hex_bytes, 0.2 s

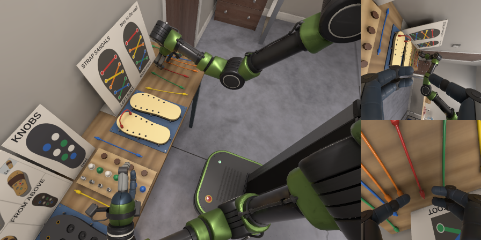R -63 729 747, -18 98 1, -58 -10 -81, 37, tips 0 -28 130, 12 27 131, -12 27 131. L -131 535 147, -6 27 96, 6 -96 27, 27, tips 0 22 129, 12 -21 131, -12 -21 131. Base. Camera 1586, 3 87 49, 100 -3 0

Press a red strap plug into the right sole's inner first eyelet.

8057EE81889D8BC6CFB518008008008008008008008008008047FD7FE800800800C95800800800800800800800800800800800800
